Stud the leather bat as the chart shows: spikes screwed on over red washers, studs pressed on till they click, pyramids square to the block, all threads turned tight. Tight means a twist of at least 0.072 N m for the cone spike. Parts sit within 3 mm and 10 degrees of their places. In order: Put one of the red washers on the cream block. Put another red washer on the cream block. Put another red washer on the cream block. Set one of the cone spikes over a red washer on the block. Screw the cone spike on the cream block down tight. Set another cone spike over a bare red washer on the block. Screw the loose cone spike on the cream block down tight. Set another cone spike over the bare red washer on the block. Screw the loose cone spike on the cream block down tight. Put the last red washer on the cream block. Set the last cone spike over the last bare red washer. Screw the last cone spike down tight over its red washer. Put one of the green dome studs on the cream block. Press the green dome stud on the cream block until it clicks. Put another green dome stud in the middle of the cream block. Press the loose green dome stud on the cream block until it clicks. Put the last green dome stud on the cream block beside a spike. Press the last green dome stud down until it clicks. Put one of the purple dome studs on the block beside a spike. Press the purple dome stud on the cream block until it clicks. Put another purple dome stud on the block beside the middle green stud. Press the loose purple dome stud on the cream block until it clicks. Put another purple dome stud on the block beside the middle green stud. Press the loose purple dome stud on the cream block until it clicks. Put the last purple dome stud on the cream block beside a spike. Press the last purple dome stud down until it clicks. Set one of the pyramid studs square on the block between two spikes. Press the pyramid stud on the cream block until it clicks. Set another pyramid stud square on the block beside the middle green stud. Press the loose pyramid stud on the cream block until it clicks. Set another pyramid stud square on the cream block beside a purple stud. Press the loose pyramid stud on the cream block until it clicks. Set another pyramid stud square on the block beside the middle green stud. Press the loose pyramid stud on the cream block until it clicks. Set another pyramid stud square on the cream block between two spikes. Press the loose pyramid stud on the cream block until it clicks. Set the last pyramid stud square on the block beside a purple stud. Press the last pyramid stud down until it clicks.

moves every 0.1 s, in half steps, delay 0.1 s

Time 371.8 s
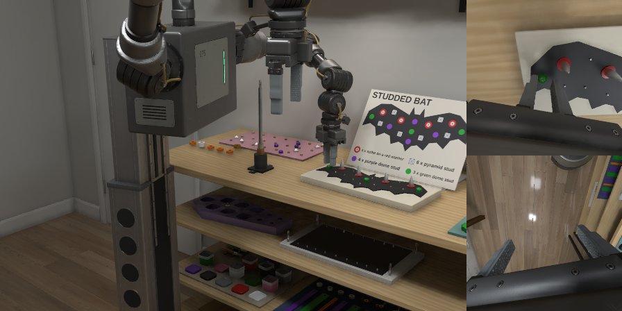C517 R524561525500600500538500592110e461488533 L581659736500600500548500412024e562562786

hold
hold
hold
hold
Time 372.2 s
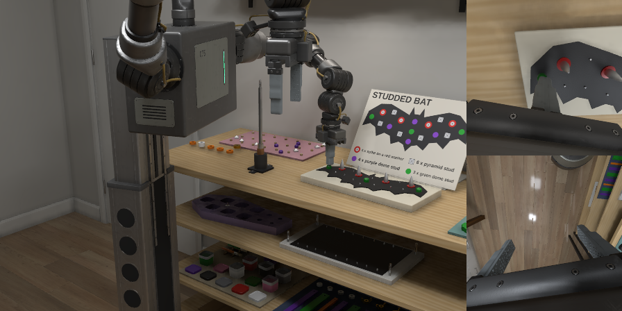C517 R524561525500600500538500592110e461488533 L581660736500600500548500412000e562562786

hold
L500502500
L500506500
L500508500
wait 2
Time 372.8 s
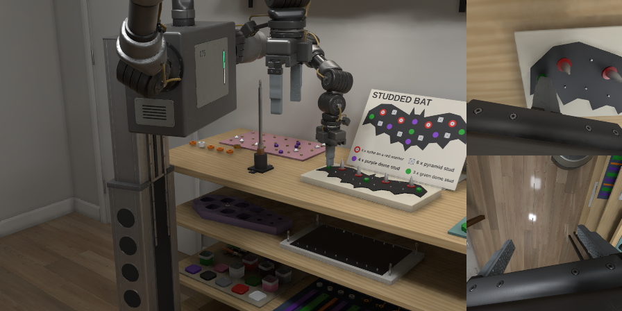C517 R523561524500600500538500592110e461488533 L581660736500600500548500413000e562562786

hold
L500508500
L500512500
L500514500
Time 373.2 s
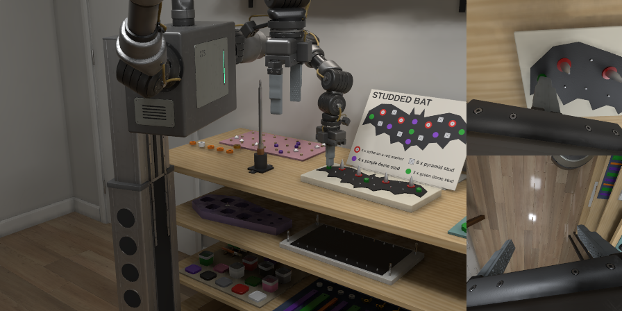C517 R523561524500600500538500592110e461488533 L581660736500600500548500413000e562562786

L500518500
hold
L500516500
L500510500
L500504500
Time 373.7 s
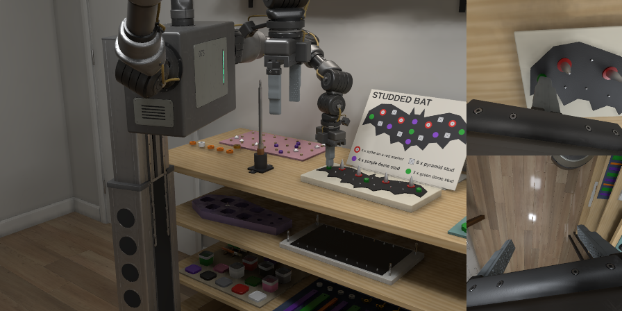C517 R523561524500600500538500592110e461488533 L581661736500600500548500413000e562563786

hold
L500502500
hold
hold
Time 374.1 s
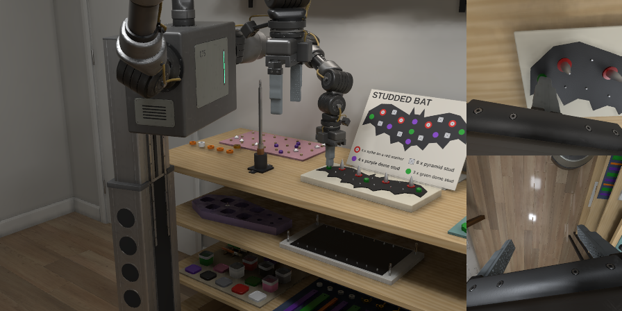C517 R523561524500600500538500592110e461488533 L581661736500600500548500412000e562562786

L500490500
L499474502
L494452510
L486440525500500500510
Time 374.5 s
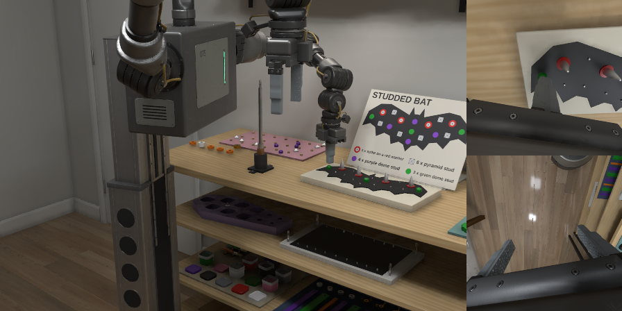C517 R524561524500600500538500592110e461488533 L581654738500600500548500412000e560560788

L471450553500500500508
L457472578500500500510
L449490592
L447498595500500500504
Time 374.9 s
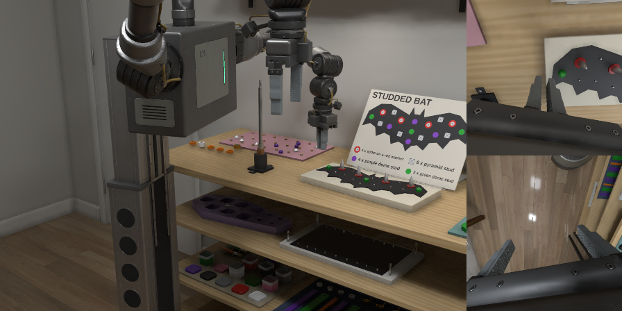C517 R524561524500600500538500592110e461488533 L573648752500600500548500413010e545557800

L446500593
L446500593502500501504e392496546
L446500593e388502538
L446500593499500502504e392494533
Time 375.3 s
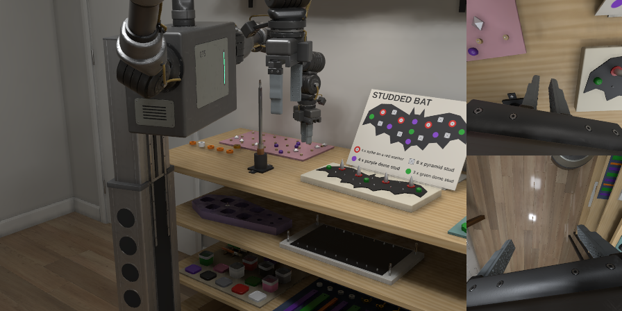C517 R524561524500600500538500592110e461488534 L562648772500600500548500412018e522556811

L446502593e401480523
Re501500498 L447502597500498500504e408470515
L451502592e415474509
L450506590e423486504
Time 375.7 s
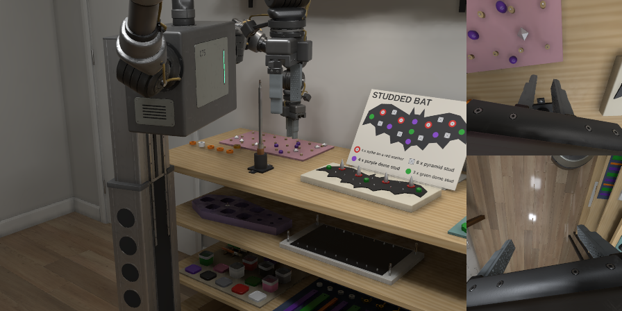C517 R524561525500600500538500592110e461488533 L549649794500600499549499413026e502551814

L459524572
L472542549
L485544526502500501500
L496534509502500501503
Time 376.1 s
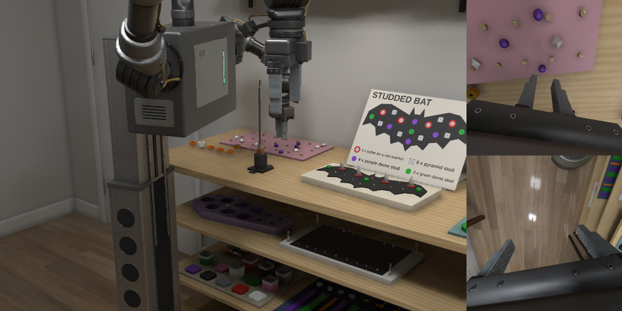C517 R523561525500600500538500592110e461488533 L544656803500600500549500413026e495552814

L500518500
hold
hold
hold
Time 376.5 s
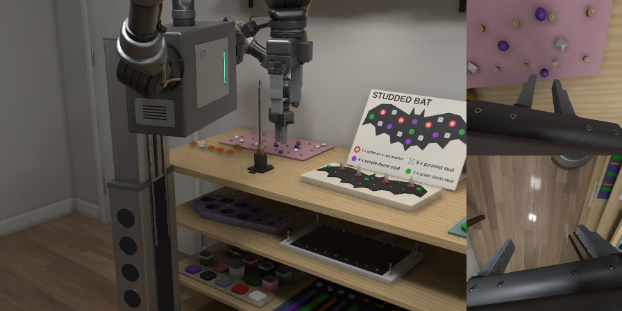C517 R523561524500600500538500592110e461488533 L544658803500600500549500413029e496552814

hold
hold
hold
L500500500
hold
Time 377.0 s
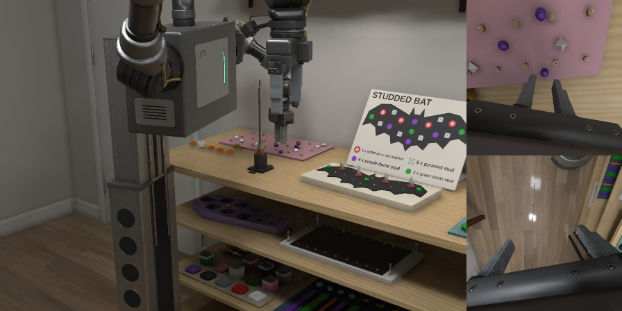C517 R523561525500600500538500592110e461488533 L544658803500600500549500413029e496552814

hold
L500508500
L500516500
L500524500
L503530499
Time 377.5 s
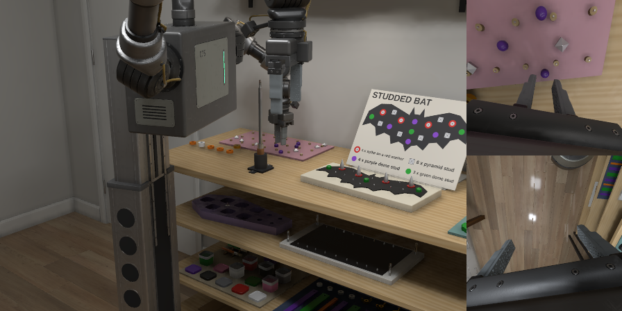C517 R524561525500600500538500592110e461488533 L544661803499600500549500413029e498553814

Re500500500 L502532501e513516501
L500528500
L500520500
L500514500
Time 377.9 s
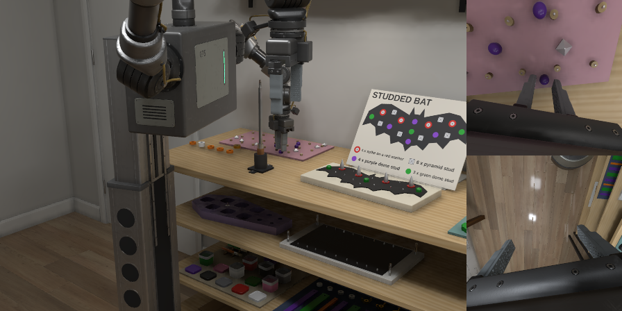C517 R524561525500600500538500592110e461488533 L544667803500600500549500413029e501556814

hold
hold
hold
L498500499500500500471
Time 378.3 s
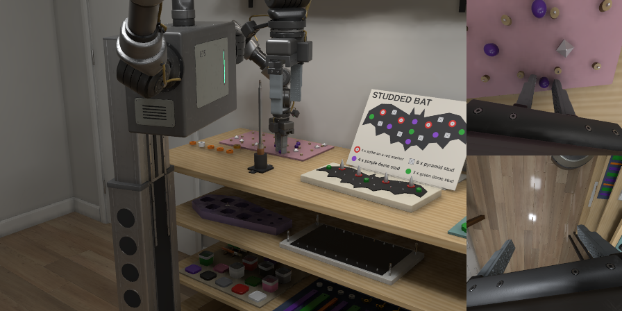C517 R524561525500600500538500592110e461488533 L544668803500600500549500413029e501556814

hold
hold
hold
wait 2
L500486500
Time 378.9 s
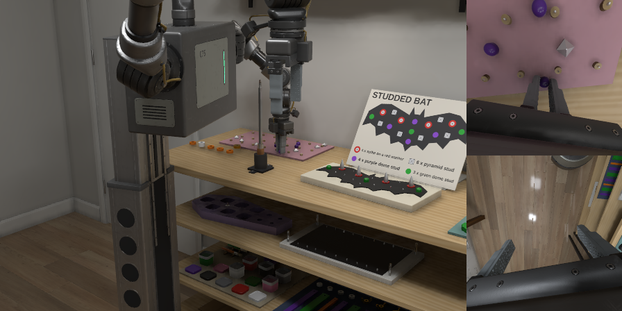C517 R524561525500600500538500592110e461488533 L544668803500600500549500413017e501556814

L500470500
L500448500
L504432495
L516426476e485484500
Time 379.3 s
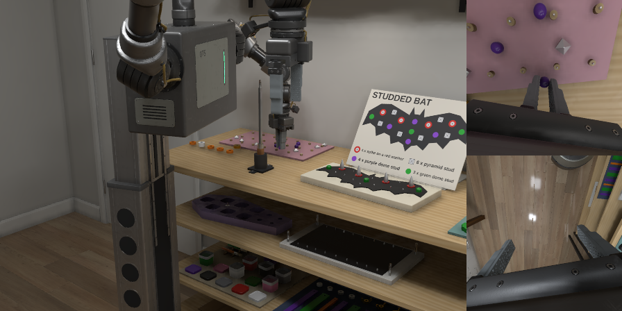C517 R524561525500600500538500592110e461488533 L544658803500600500549500413017e496552814

L532432452
L546458432
L556484417
L561498410
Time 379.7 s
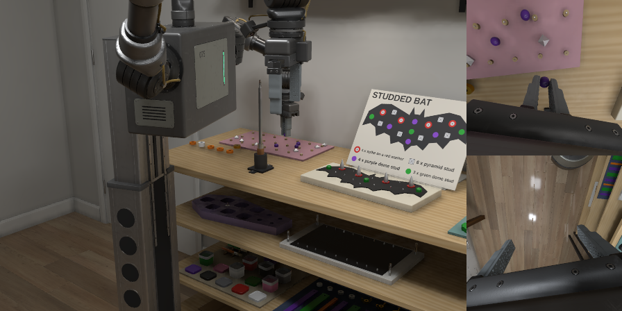C517 R523561524500600500538500592110e461488534 L551648792500600500549500413017e505552814

L562500408
L559500409
L559500409
L559500409
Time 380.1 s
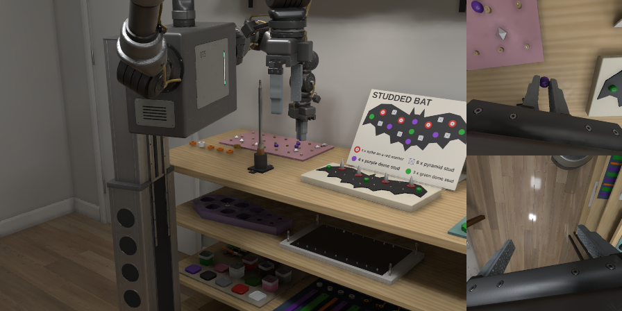C517 R524561525500600500538500592110e461488534 L566648771500600500549500413017e526555809

L561500410
L560500412
L561500410e597508444
L559500411
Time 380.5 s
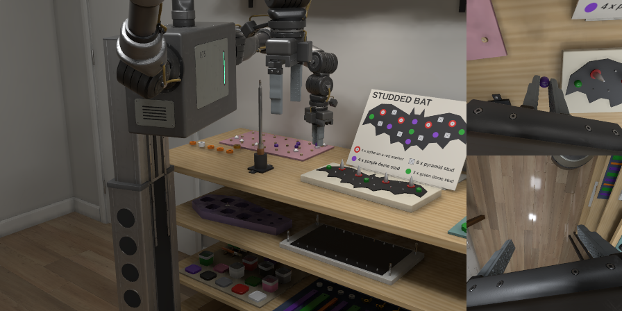C517 R524561525500600500538500592110e461488534 L578648752499600500549500413017e548558798

L561498410
L559500411
L559500411e578496421
L559500411e573484417
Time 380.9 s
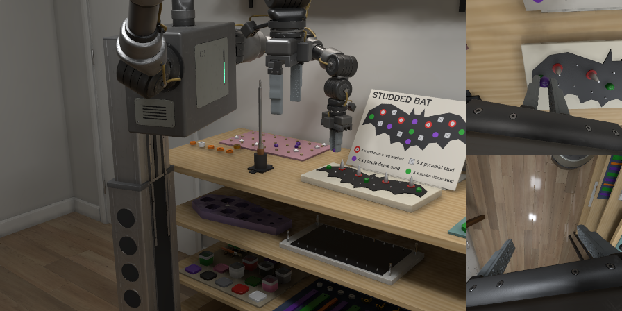C517 R524561525500600500538500592110e461488533 L591648733499600500549500413017e565559783

L559498409e569480411
L558498413e561484410
L561498410
L559500411
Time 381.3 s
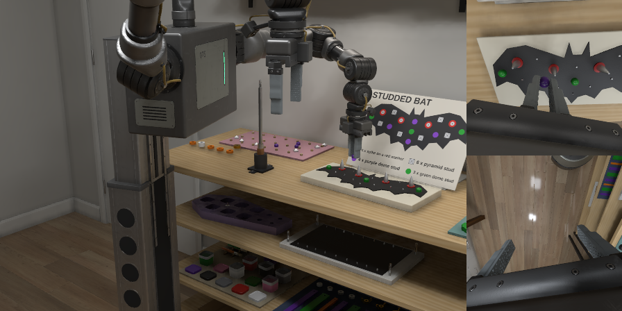C517 R524561524500600500538500592110e461488533 L602648716499600500549500413017e579556763

L559500411
L559500411e536486398
L558502413e533486395
L551512425e519502409
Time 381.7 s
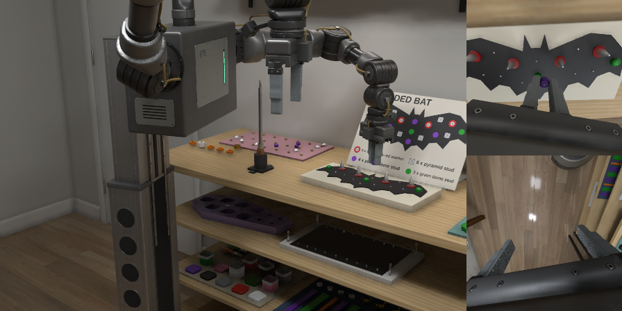C517 R524561525500600500538500592110e461488533 L615648697499600500549500413017e587554741

L538526442
L522532470
L508530490
L503518499
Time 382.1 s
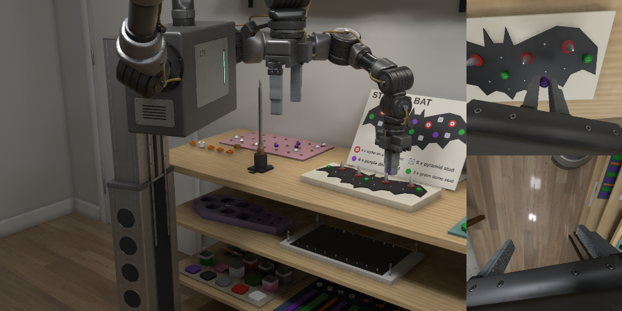C517 R524561524500600500538500592110e461488533 L622654687499600500549501413017e589559730

hold
hold
hold
L499508502
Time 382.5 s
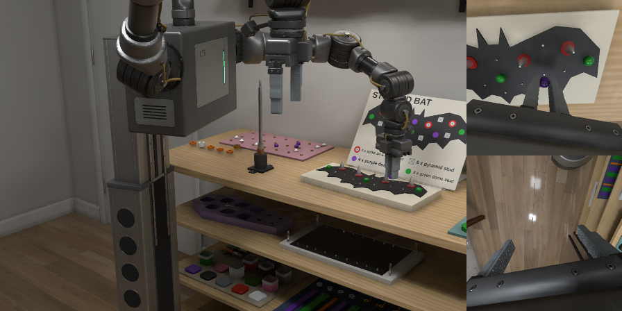C517 R524561524500600500538500592110e461488533 L622655687500600500549500413017e589559730

L499518502
L499526502
L500526500
L500522500
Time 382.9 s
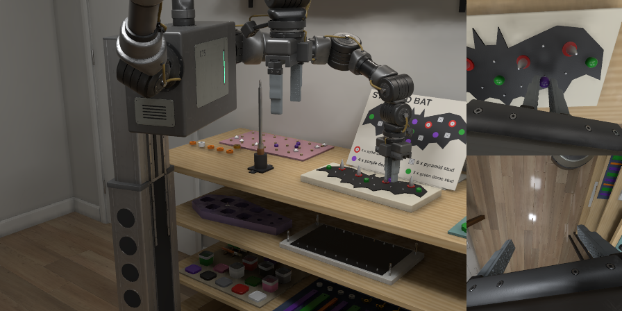C517 R524561525500600500538500592110e461488533 L622660687499600500549500413017e589562729

L500516500
L500510500
L500508500
L500506500
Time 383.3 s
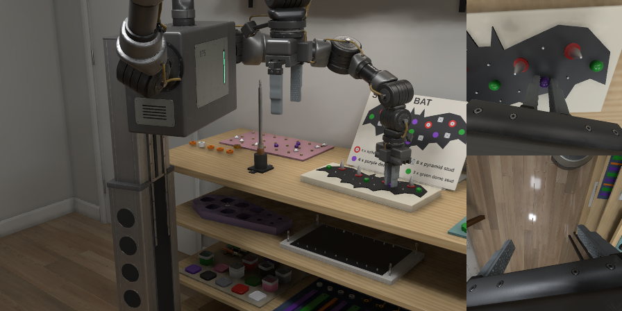C517 R524561524500600500538500592110e461488533 L622663687500600500549500413017e589564729

hold
hold
L500502500500502500510
L500498500500502500507
L500492500500500500500
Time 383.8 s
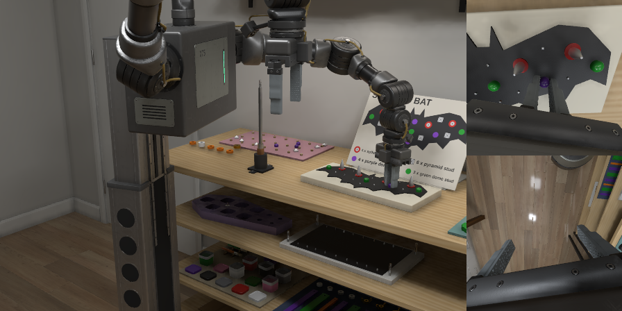C517 R524561524500600500538500592110e461488533 L622663687500600500548500412022e589564729

L500484500
L501482496
L502486494
L502492494
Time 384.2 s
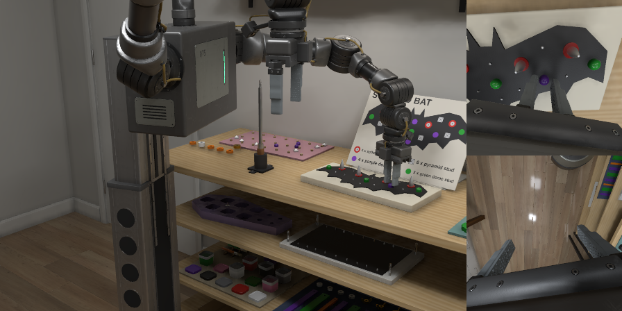C517 R523561525500600500538500592110e461488533 L622660686500600500549500413024e589562729

hold
hold
L499500502500500500476
hold
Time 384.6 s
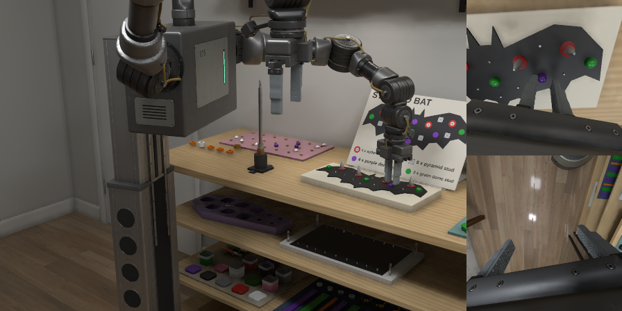C517 R524561524500600500538500592110e461488533 L623659686500600500549500413024e589562728

hold
hold
hold
L500504500
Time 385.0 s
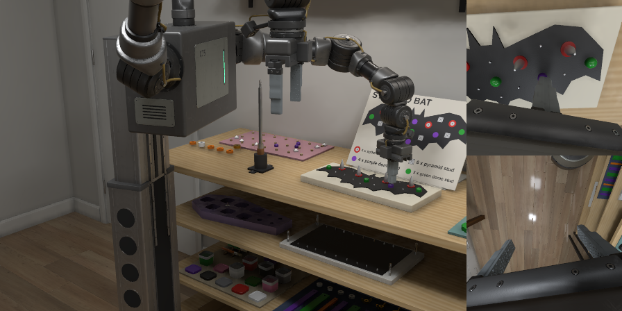C517 R524561524500600500538500592110e461488533 L622659686500600500549500413000e589562728

L500508500
L500508500
hold
hold
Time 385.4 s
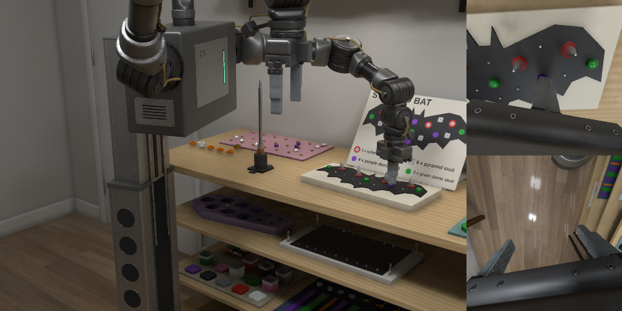C517 R523561524500600500538500592110e461488533 L623660686500600500549500413000e589563728

hold
L500506500
L500510500
L500514500
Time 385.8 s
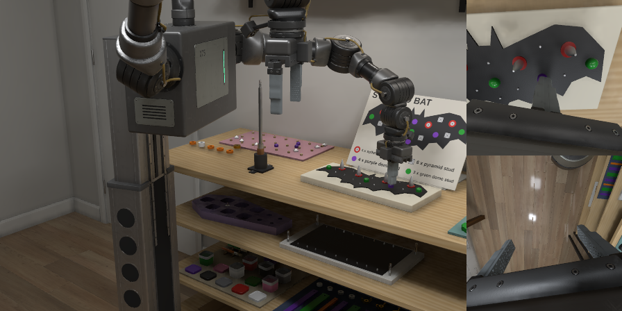C517 R523561524500600500538500592110e461488533 L623660686500600500549500413000e589563728

L500518500
hold
hold
L500510500
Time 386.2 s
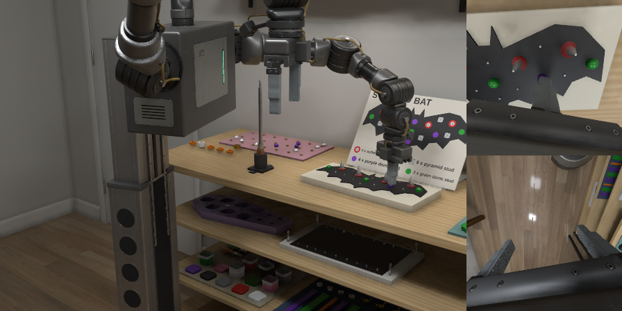C517 R523561525500600500538500592110e461488533 L622661686500600500549500413000e589563728

L500504500
L500502500
hold
hold
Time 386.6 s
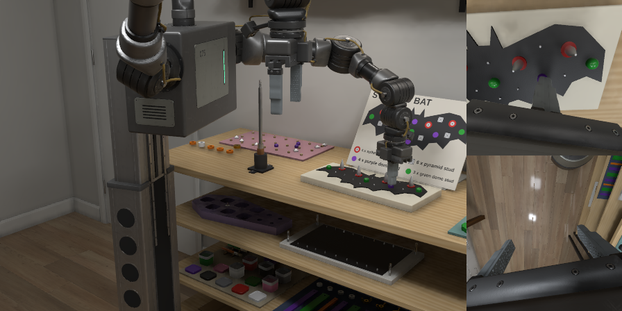C517 R524561525500600500538500592110e461488533 L622661686500600500549500413000e589563728

L500488500
L499472502
L495450513500504500500
L486440529500508500510
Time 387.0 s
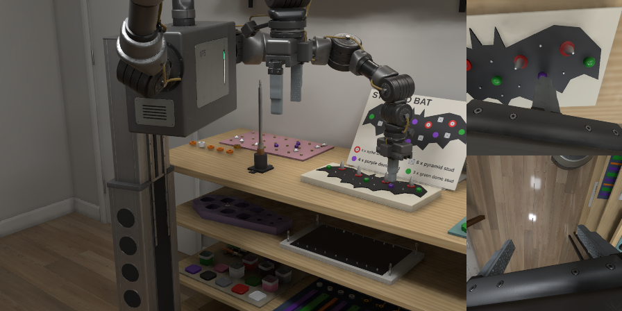C517 R524561524500600500538500592110e461488533 L622655687500600500548500412000e589559730

L473450558500516500506
Re499500502 L460472585500524500506e481468593
L457492599499528502500
L457498599499528502507
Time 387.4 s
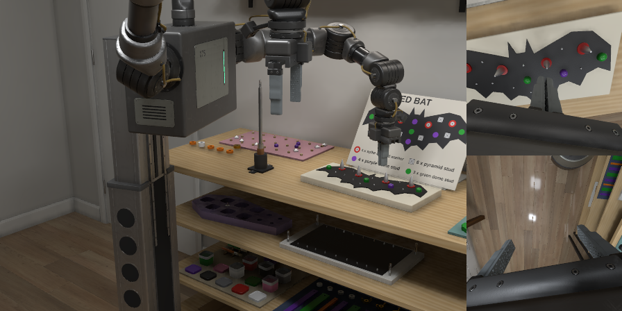C517 R523561525500600500538500592110e461488534 L614648705500600500531500405008e585553749

L454500600500528500500
L452500599500528500500
L454500600500528500500
L454500600499528502504
